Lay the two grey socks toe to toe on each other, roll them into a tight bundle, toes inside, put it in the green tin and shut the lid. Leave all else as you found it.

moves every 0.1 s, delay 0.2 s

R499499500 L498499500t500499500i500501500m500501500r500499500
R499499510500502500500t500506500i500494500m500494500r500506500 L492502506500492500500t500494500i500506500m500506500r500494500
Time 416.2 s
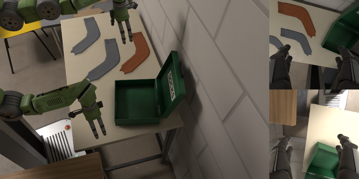C556 R452738365500600500457500590126t518426647i518574647m482574647r482426647e377693361 L482698472500600500543500409126t518574647i518426647m482426647r482574647e407652460

R500498525500506500500t500512500i500489500m500489500r500511500 L483507514500480500500t500488500i500512500m500512500r500488500
R499499500500500500500i500489500m500489500r500511500 L498499501500500500500t500488500i500512500m500512500r500488500
Rt500509499i500489499m500489499r500511499 Lt500491500i500511500m500511500r500489500
R498500489t500506500i500489500m500489500r500511500 L506494493t500494500i500511500m500511500r500489500
Rt500506500i500489500m500489500r500511500 Lt500495500i500511500m500511500r500489500
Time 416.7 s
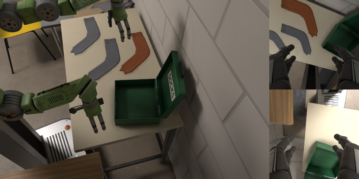C556 R452737367500600500459500591109t518438647i518563647m482563647r482437647e378693360 L481699473500600500547500412108t518562647i518438647m482438647r482562647e405654461

Rt500506500i500488500m500488500r500512500 Lt500495500i500511500m500511500r500489500
Rt500506500i500489500m500489500r500511500 Lt500494500i500511500m500511500r500489500
Rt500507500i500489500m500489500r500511500 Lt500493500i500511500m500511500r500489500
Rt500508500i500488500m500488500r500512500 Lt500492500i500511500m500511500r500489500
Rt500509500i500488500m500488500r500512500 Lt500491500i500512500m500512500r500488500
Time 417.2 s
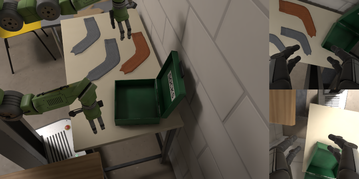C556 R452738366500600500458500591083t518447647i518546647m482546647r482454647e377693361 L481699472500600500546500411083t518553647i518454647m482454647r482546647e406652461

Rt500509500i500488500m500488500r500512500 Lt500491500i500512500m500512500r500488500
Rt500509500i500488500m500488500r500512500 Lt500491500i500512500m500512500r500488500
Rt500510500i500488500m500488500r500512500 Lt500490500i500512500m500512500r500488500
Rt500512500i500494500m500494500r500506500 Lt500488500i500506500m500506500r500494500
Rt500512500i500495500m500495500r500505500 Lt500488500i500505500m500505500r500495500
